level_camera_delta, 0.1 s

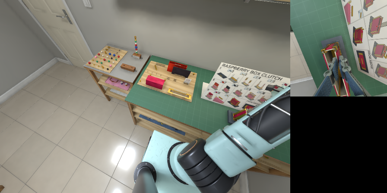R 709 571 247, -1 100 -2, 40 2 92, 6. Base. Camera 720, 0 85 52, 100 0 0

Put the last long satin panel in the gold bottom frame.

R500516500500500500494 B500500500
